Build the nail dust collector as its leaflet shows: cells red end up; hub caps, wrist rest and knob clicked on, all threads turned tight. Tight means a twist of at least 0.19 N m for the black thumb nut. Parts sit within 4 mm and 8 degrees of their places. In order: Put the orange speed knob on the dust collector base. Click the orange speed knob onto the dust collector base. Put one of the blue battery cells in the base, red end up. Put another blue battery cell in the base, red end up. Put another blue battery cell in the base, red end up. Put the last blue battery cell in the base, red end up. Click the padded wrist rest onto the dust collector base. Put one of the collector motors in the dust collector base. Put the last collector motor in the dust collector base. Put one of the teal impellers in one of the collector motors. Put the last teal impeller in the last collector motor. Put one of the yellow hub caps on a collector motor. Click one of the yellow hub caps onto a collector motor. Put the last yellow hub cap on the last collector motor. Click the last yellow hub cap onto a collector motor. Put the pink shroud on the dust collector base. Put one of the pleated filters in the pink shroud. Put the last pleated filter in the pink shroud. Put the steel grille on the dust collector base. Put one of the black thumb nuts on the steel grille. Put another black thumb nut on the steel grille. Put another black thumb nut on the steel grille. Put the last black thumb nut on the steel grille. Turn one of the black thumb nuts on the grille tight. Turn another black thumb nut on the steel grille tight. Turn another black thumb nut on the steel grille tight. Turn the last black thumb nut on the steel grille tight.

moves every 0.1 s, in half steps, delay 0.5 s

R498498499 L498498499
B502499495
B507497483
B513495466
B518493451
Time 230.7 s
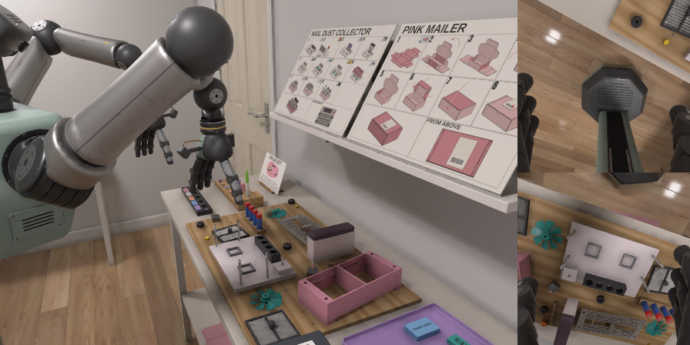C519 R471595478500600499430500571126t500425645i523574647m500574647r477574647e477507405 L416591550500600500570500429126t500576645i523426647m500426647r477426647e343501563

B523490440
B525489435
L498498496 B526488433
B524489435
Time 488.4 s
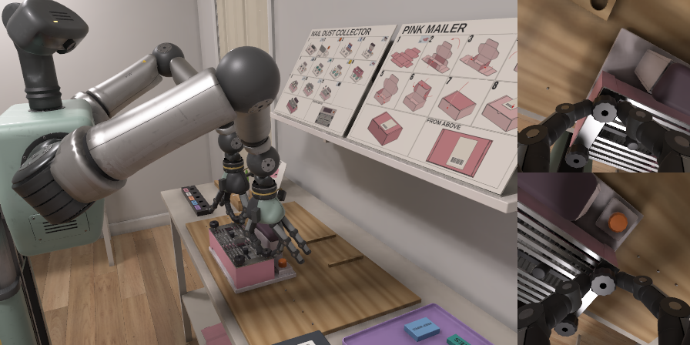C519 R499633470500600500579500438021t500479645i523595636m500518647r477597634e494522405 L478633520500600500554500416020t500521645i523403633m500483646r477408638e429519562

R496498500500602500500 L497496501500602500500i500507504r500506503
R496498500499564502500e503510502 L497498501502564501500i500507504r500506503
R497496501500524500500i500496502 L497498501i500507504
Li500506503r500504502
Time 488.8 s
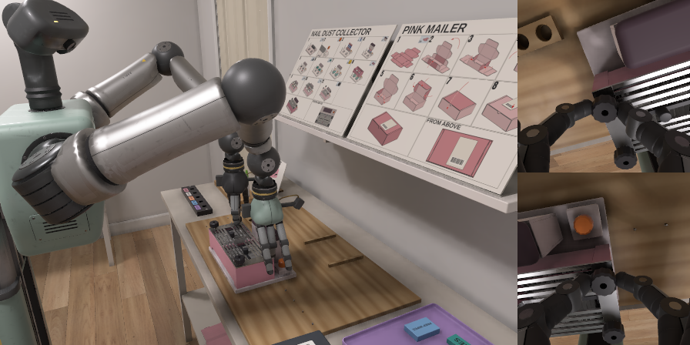C519 R499633470500600500511500401021t500480645i523589640m500518647r477590639e496527403 L478633520500600500478500402020t500521645i523410639m500483646r477411640e429519562

Rt500509497i500497501m500486495 L497496501498500499500r500504502
Rt500506498m500491497
Rt500505499m500493498r500503498
R496498500t500504499i500501499m500494498 Lt500492498m500512496
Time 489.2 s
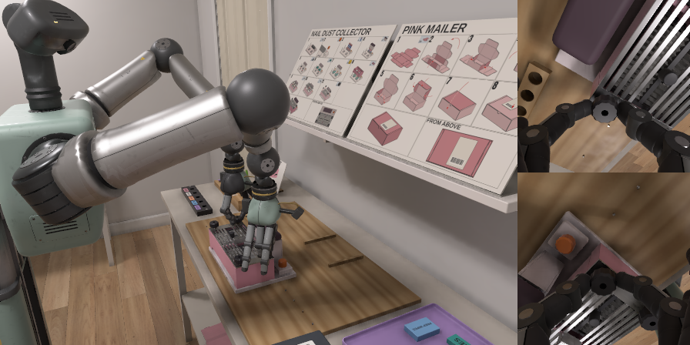C519 R499633470500600500463500407021t500480645i523582643m500518647r477587641e497529403 L478633520500600500435500424020t500521645i523418643m500483646r477418643e429517560

R496498500500496500500t500501499i500501500m500498499r500501499 L497498501500496500500t500497499m500504499r500499500
R497498501500490500500t500500499m500499500r500499500 L497498501500490500500t500501500m500499500
R497498501500472500500m500501500 L497498501500474500500
R497498501500452500500t500499500 L496498500500452500500t500501500
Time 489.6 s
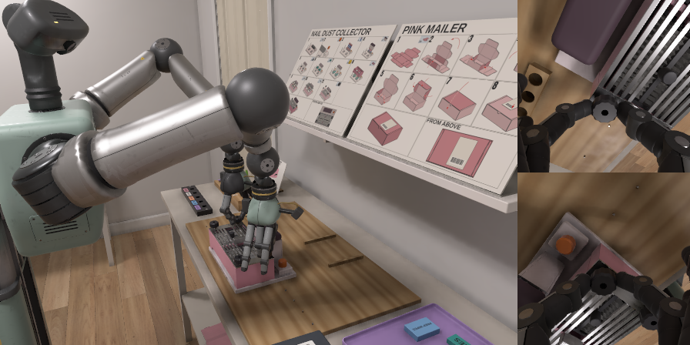C519 R499632470500600500463500407022t500479645i523579644m500518647r477587641e496529403 L478633520500600500435500424020t500521645i523422645m500483646r477421645e429517560

R498498499500424500500i500499500 L496498500500426500500t500501500m500499500
R500498500500402500500t500497500m500503499e493480512 L498500499500406500500t500503500m500497500
R500498500501394498500t500495500i500507496m500505499r500506496 L498500499500398500500t500505500m500496500
R500498500501390498500t500496500i500514492r500511493 L498498499500394500500
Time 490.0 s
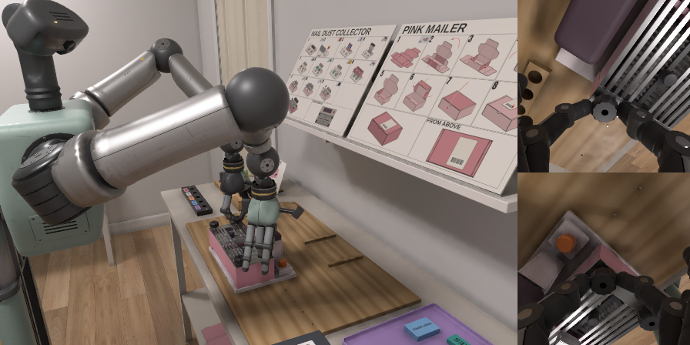C519 R499632470500600500473500404024t500478645i523581644m500520647r477583644e496529403 L478632520500600500442500418023t500522645i523422645m500481647r477420645e429518561

R498500499501392498500t500498500i500516490m500503500r500518488 L498498499500396500500t500502500i500488494m500497500r500490494
R498498499501390498500i500514490r500515489 L497498498500396500500i500484491r500488493e503522511
R498498499498392499500i500511492r500509493 L497500498500396500500i500481488r500487492
R498498499498400499500i500508494e489478519 L497498498501402498500m500499500r500488491
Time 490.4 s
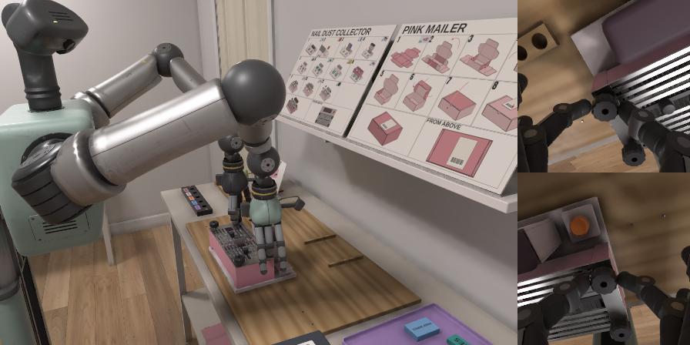C519 R499632470500600500538500407028t500476645i523580644m500522646r477582644e495525404 L477633520500600500503500400028t500524645i523422645m500479647r477420645e429522564

R497498501500436500500r500504497 L498498499501438498500i500490492r500490492
R497498501500476500500 Lr500491493
L498498499500498500500r500494495
Rr500504496 Li500498498
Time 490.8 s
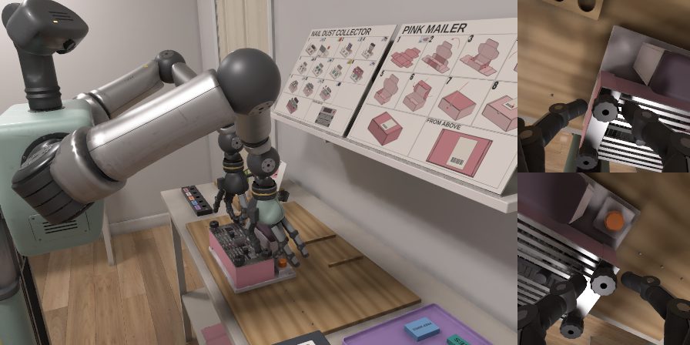C519 R499632470500600500593500464033t500474645i523598633m500525646r477594636e493521406 L477632520500600500572500431033t500527645i523408638m500476647r477410639e430527567

Rr500504496 Lr500499499
Li500499499r500497497
R498498499t500503500m500497500r500506495 Lt500496500m500504500r500497497
Rt500505500m500496500 Lt500495500m500505500
